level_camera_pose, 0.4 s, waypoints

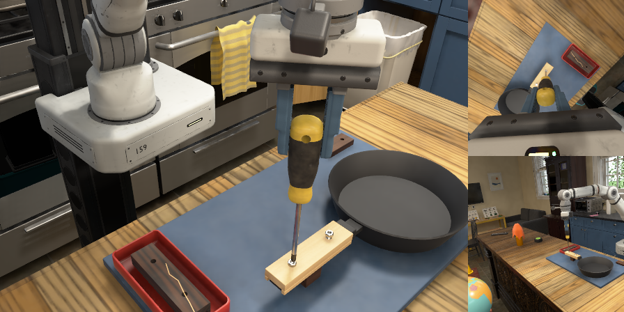R 72 261 391, 0 100 -1, -99 0 14, 31. Camera 508, 0 58 81, 100 0 0
R518565348500600499401500514031

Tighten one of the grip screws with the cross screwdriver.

R519565348500600499433500426022
